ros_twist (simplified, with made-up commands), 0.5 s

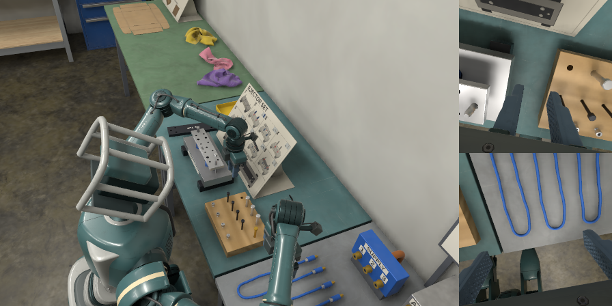R 384 -251 247, 0 0 -100, 0 -100 0, 110. L 455 199 138, 0 1 -100, -1 -100 -1, 29. Base. Camera 15 -673 1140, 32 66 -68, 92 -39 5

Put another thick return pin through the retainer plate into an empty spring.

right_twist: {linear: {x: 0.000, y: 0.000, z: 0.000}, angular: {x: 0.00, y: 0.00, z: 0.00}}
right_gripper: {position: 0.110}
left_twist: {linear: {x: 0.032, y: -0.181, z: -0.038}, angular: {x: -0.01, y: -0.01, z: 0.00}}
left_gripper: {position: 0.029}
cmd_vel: {linear: {x: 0.000, y: 0.000}, angular: {z: 0.000}}
